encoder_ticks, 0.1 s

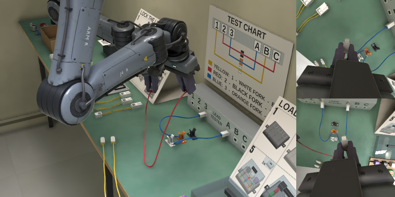R joints -25 17 -24 131 3 -81 5, 315 -135 262, 35 12 -93, 37 -93 2, 14. L joints -3 21 -56 107 25 -90 82, 287 88 153, 12 11 -99, 75 -66 2, 14. Torso joints 679. Base. Camera -166 -1064 829, 31 81 -50, 93 -36 0
1762,2238,1773,3544,2079,1132,2102,14,2018,2290,1406,3269,2336,1026,2982,14,679,0,0,2048

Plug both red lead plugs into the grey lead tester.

1759,2238,1792,3559,2091,1151,2111,0,2068,2324,1361,3327,2306,983,2962,0,679,0,0,2048
